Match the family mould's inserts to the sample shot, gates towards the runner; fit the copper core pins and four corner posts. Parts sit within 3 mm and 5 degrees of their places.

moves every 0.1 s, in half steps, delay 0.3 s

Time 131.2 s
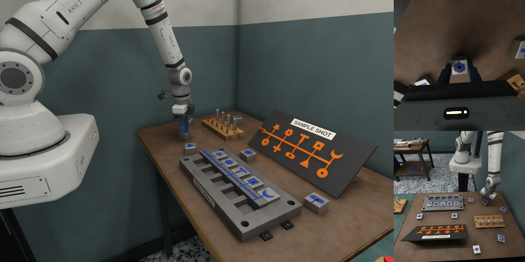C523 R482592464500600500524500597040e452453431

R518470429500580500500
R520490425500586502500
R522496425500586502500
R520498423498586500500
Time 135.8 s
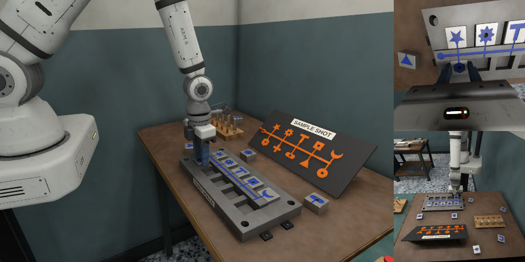C523 R499591404500600500545500411040e467445394

R498482500
R498468500500500500505
R498468504
R497478514500496500500
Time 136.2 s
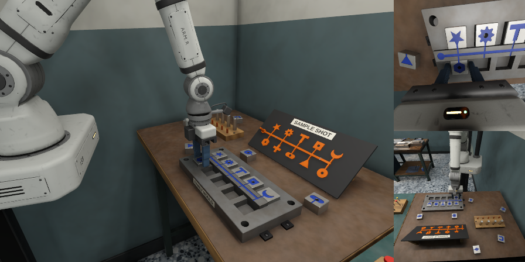C523 R499590404500600500545500411046e466444394

R494490544500488500500
R490498575500482500500
R485500605500476500500
R482500621500470500500
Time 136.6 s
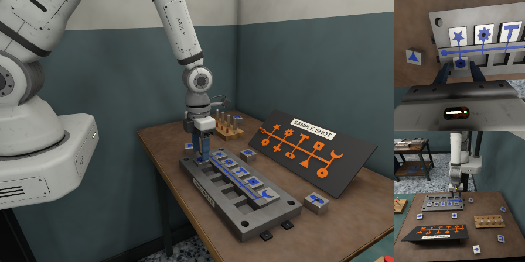C523 R499585405500600500546500411051e463441394

R481500629500468500500
R481500629500468500500
R481500629500468500500
R481498629502468500500
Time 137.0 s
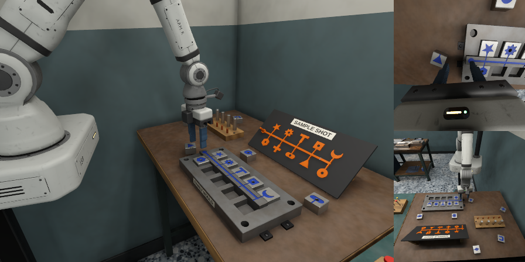C523 R495585428500600500563500422051e458443410

R481500629502468502500
R483500627502468502500
R483500627502468500500
R481498629502468500500
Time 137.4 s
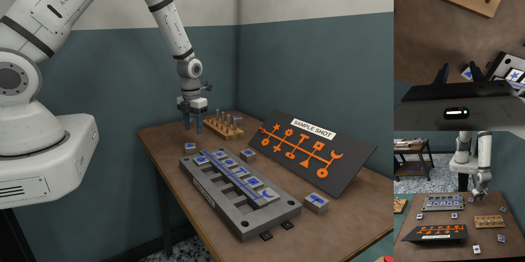C523 R492585452500600499577499436051e454446421

R481498629500468500500
R482500623500470500500
R485504601502476500500
R490508573502482500500
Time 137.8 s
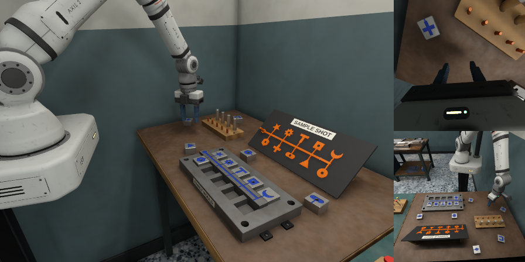C523 R488585479500600500590500456051e450454434

R494516538502490500500
R499522514
R500514504
hold
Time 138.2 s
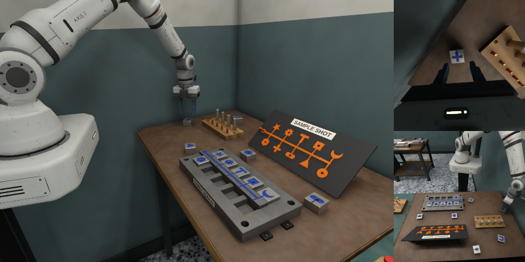C523 R485586502500600500597500475051e446464446

hold
R500500498
R500502498
R500510500
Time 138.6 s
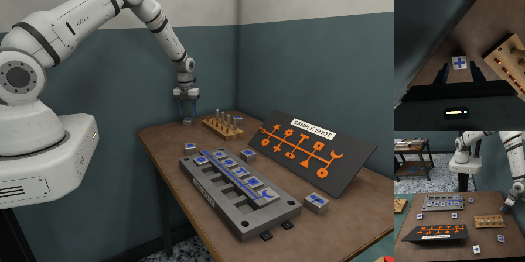C523 R484588503500600500597500475051e447466446

R500520500
R500526502
R500524500
R500518500
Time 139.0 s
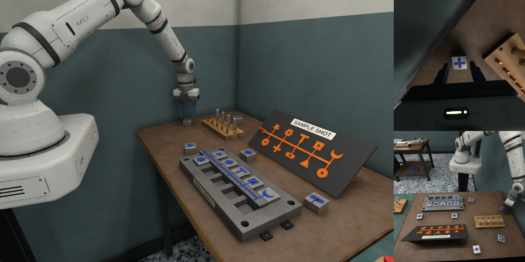C523 R484591503500600500597500475051e447467447

R500510500500500500460
R500502500500500500460
R500500500500500500460
R500500500500500500460
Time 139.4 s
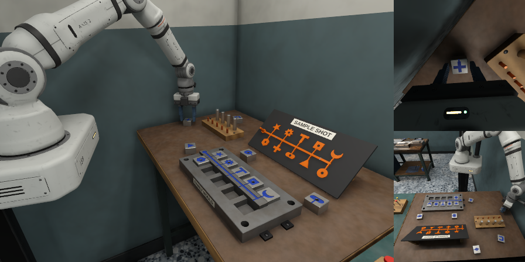C523 R484595503500600500597500475051e448470448

R500500500500500500460
hold
R500496500
R500482498
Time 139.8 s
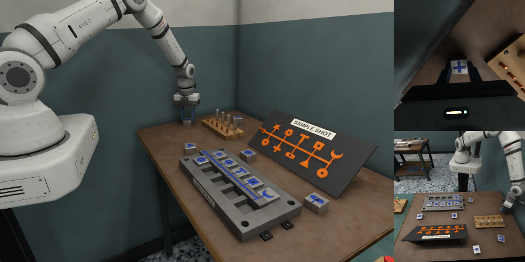C523 R484595503500600500597500475040e448470448

R500462494
R503436476500504500500
R508424452500510500500
R514438421500518500500
R519464397500522500500
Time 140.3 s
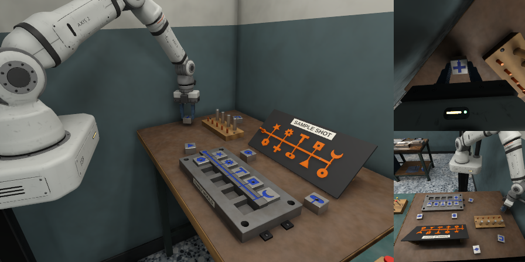C523 R484590502500600500597500475040e447467447

R522486385500524500500
R522494381498526500500
R520498379498528500500
R520498381500526500500
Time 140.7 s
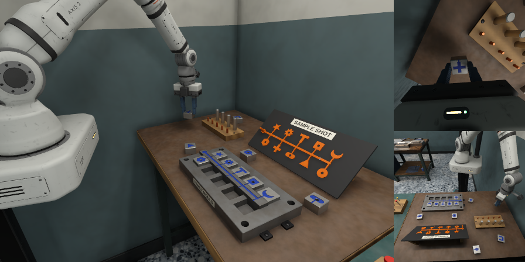C523 R488579481500600501592500460040e448451433

R522498381500526500500
R522498379498526500500
R522498379498526500500
R522498381500526500500
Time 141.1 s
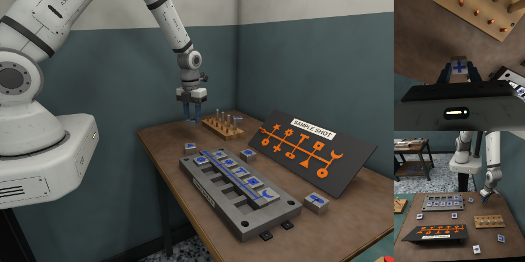C523 R493579456500600501582501443040e452444420

R522498381500526500500
R522498381498526500500
R520498379498526500500
R522498381500526500500
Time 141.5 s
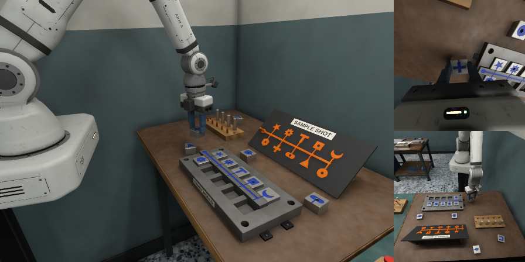C523 R497579431500600501570501428040e456440406

R522498381500526500500
R520500387498524500500
R515504409498520500500
R513508437498514500500
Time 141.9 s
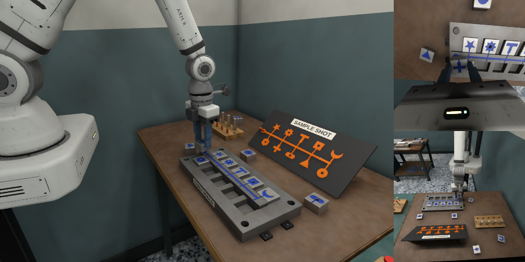C523 R501579409500600501557501418040e459438396

R508514468
R503518488
R500512498
hold
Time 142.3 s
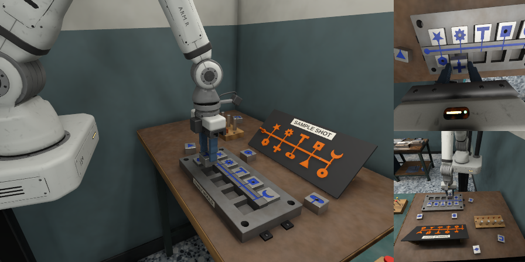C523 R504581392500600500545500411040e462438385

hold
hold
hold
R500502502500502500500
R502506502
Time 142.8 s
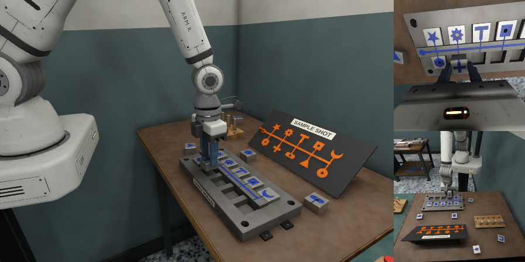C523 R504583391500600500545500411040e464440384

R504512502
R504516502
R502520502
R502520502
R502522500
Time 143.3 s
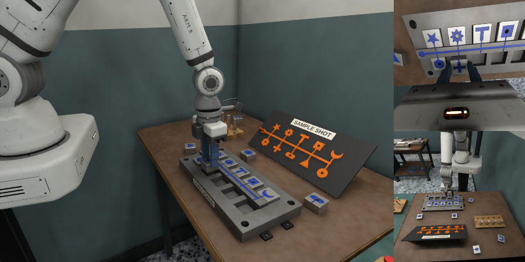C523 R505585391500600500545500411040e467442385

R500526500
R500526500
R500530500
R500530500
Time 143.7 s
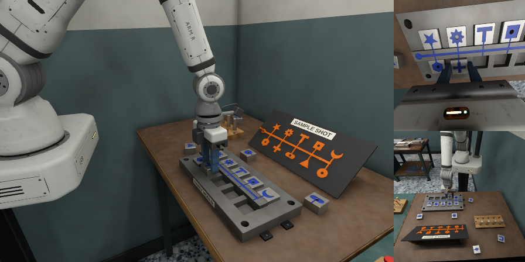C523 R505589391500600500545500411040e469445385

R500526500
R500524500
hold
hold
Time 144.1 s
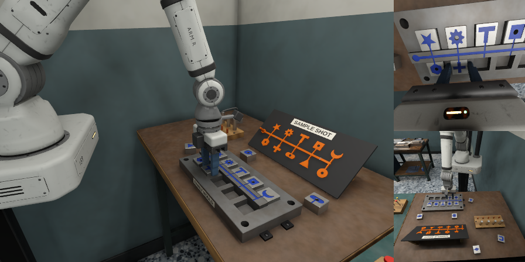C523 R505591391500600500545500411040e470446385

R500512500
R500502500
R500498500
R500500500500500500510
R500500500500500500506
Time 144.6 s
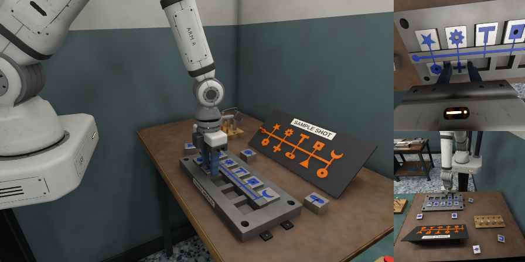C523 R505591391500600500545500411040e470446385

hold
hold
R500496500
R500482500
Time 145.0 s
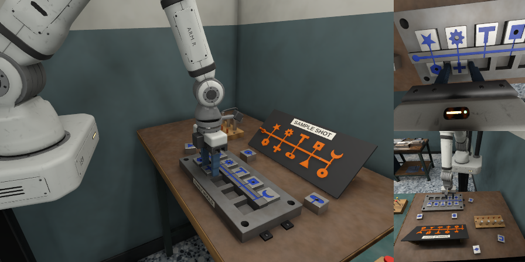C523 R505591391500600500545500411046e470446385

R500468500500502500505
R502468498500508500500
R510480493500516500500
R527492487500536500500
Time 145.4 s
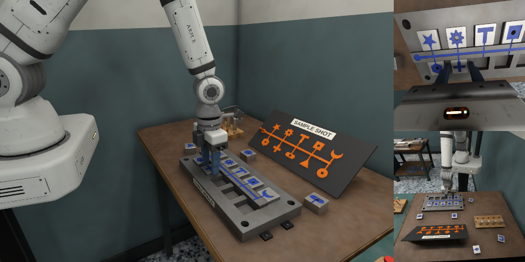C523 R505588391500600500544500410046e468444385

R543498478500558500500
R553500471502574500500
R558500469502582500500
R560498469500586500500
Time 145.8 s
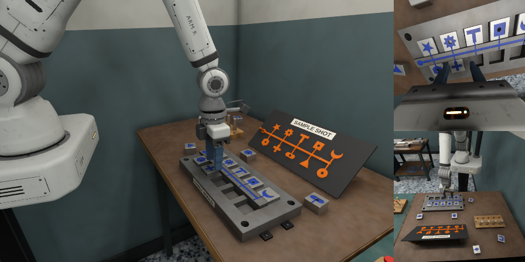C523 R510585389500600500520500402051e468443383

R560500467500588500500
R562500467500588500500
R562500467500588500500
R562500469500588500500
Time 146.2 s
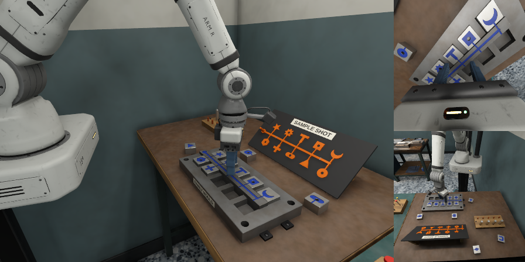C523 R523585382500600500460500409051e472448378

R560500469500588500500
R560500467500588500500
R562498467500588498500
R560500469500588498500
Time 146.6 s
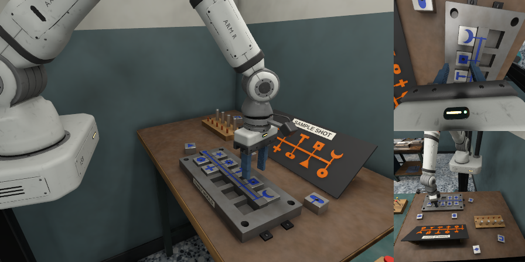C523 R536585375499600500413500451051e478454374

R560500469500588500500
R562500467500588500500
R562500467500586500500
R560498469500586498500
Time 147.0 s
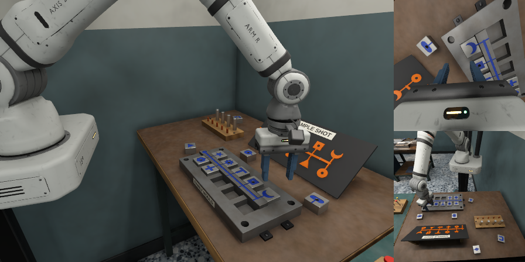C523 R549585369500600500401500514051e483461370

R557500471500582498500
R547504476500568498500
R533510482500548500500
R518516491500526500500
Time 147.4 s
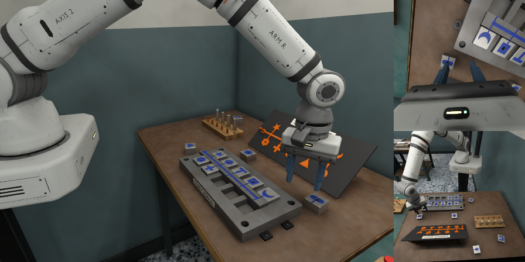C523 R562585362500600500427500569051e488470367

R506520496500510500500
R500514498
hold
R500500500
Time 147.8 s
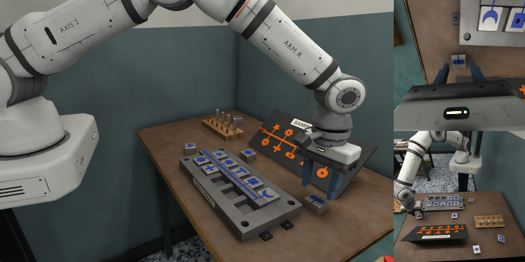C523 R567588359499600500445500584051e490476365

hold
hold
R500510500500502498500
R500520500
R500524500500502500500
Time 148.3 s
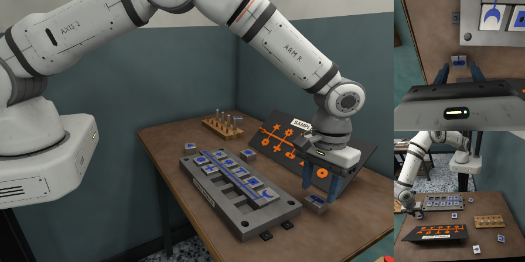C523 R567589359500600500445500584051e491477365

R500522500
R498516500
R498510500500500500460
R500502500500500500460
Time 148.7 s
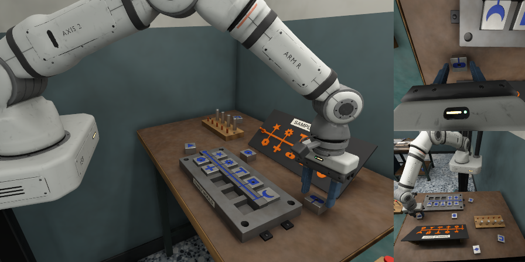C523 R567593359500600500447500585051e492480365

R500500500500500500460
R500500500500500500460
R500500500500500500460
hold
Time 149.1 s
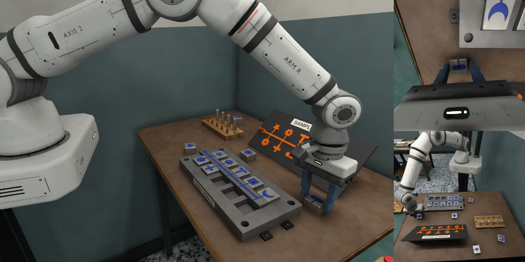C523 R567595359500600500447500585044e492480365

R500496500
R498482500500498500500
R494462500500492500500
R484436505500476500500
R472422509500460500500
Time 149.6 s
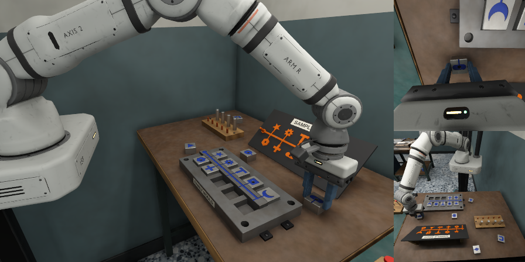C523 R567594359500600500446500584040e492480365

R461438514500440500500
R451464517500426500500
R447488519500420500500
R449494519500418500500
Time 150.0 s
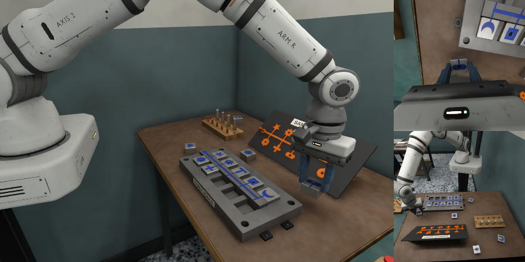C523 R562581361500600500425500566040e486467367

R447498519500416500500
R447498519500416500500
R447498519498416500500
R447496517498418500500
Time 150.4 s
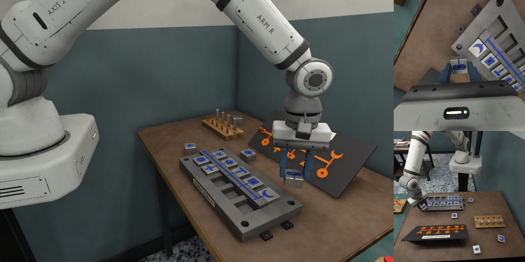C523 R551579365500600500401500512040e481458368

R447496517500418500500
R445498519500418502500
R447498519500416502500
R447498519500416500500
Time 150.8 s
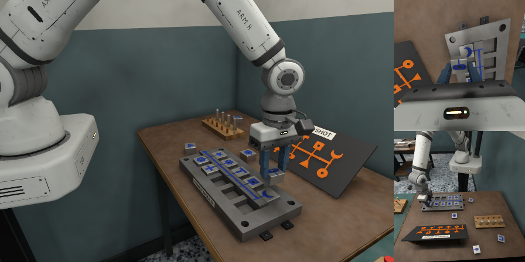C523 R539579369501600500412501453040e476452371

R447498517500416500500
R447498519498418500500
R447498519498418500500
R447498519500418500500
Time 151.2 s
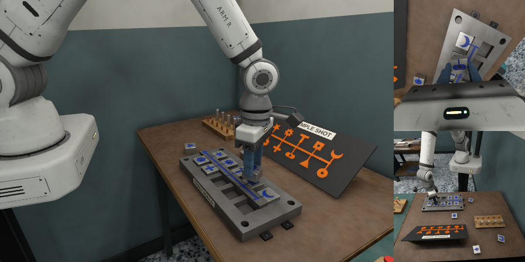C523 R528579373500600501454501411040e471446373

R449498517500418500500
R451498517500424500500
R461502514500440502500
R472506509500458502500
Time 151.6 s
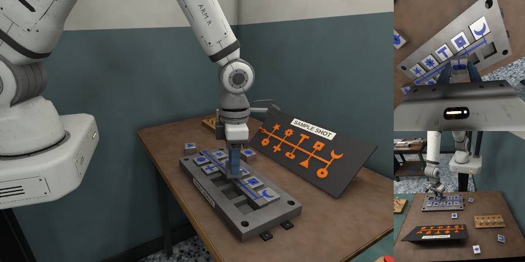C523 R518579376501600500505500400040e468443374

R486514505500478500500
R494518500500492500500
R498512500
hold
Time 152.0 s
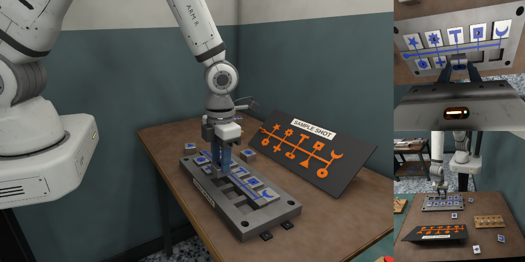C523 R511581379500600500544500410040e466441376

R500498500
hold
hold
R500502500
R502506500500498498500
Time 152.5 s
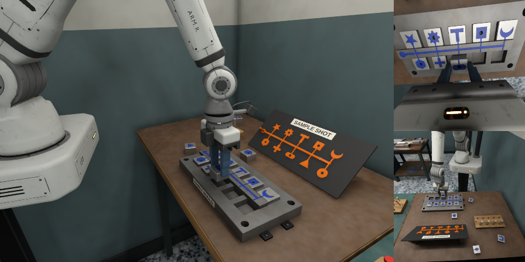C523 R511583379500600500545501411040e467442376

R504512500
R502516502500500500500
R502520502
R502522502
R502520500
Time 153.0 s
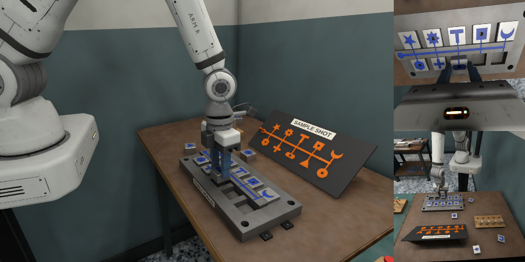C523 R511585379500600500545500411040e469444376

R500522500
R500524500
R500526500
R500524500
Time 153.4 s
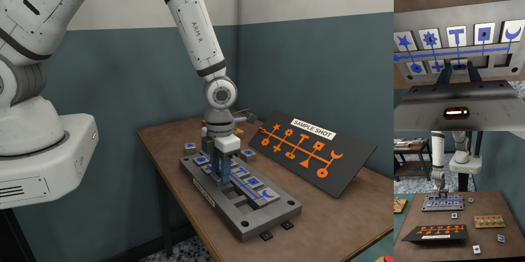C523 R511589379500600500545500411040e471446377

R500524500
hold
hold
R500512500
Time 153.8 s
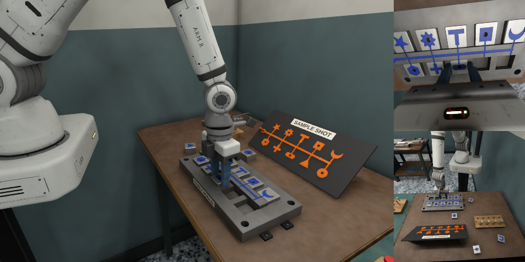C523 R511591379500600500545500411040e473448377

R500502500
R500498500
R500500500500500500510
R500500500500500500506
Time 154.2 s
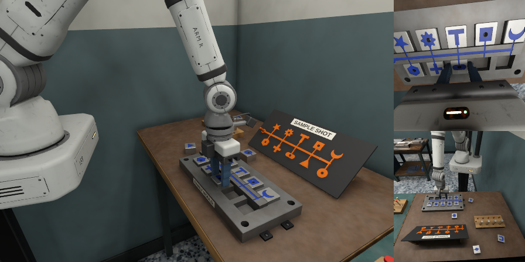C523 R511591379500600500545500411040e472447377

hold
hold
R500496500
R500482500
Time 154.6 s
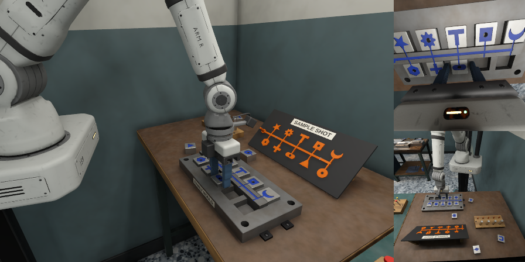C523 R511591379500600500545500411046e472447377

R498468502500500500505
R493464514500502500500
R486470531500506500500
R475484561500512500500
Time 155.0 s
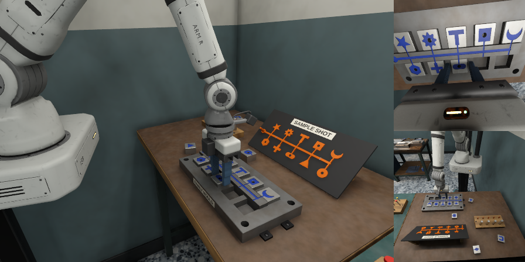C523 R511588379500600500545500411046e470445377

R465494590500518500500
R458500608500520500500
R456500614500520500500
R454500615502522502500
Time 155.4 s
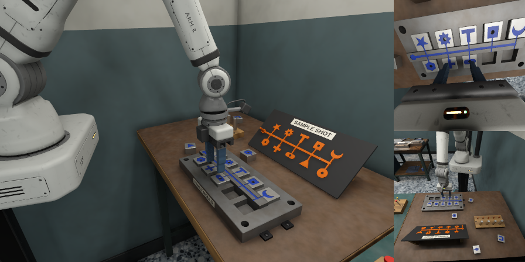C523 R506584391501600500538500407051e465441384

R454500617502522502500
R456500614502522500500
R458502608502520500500
R464508588502518502500
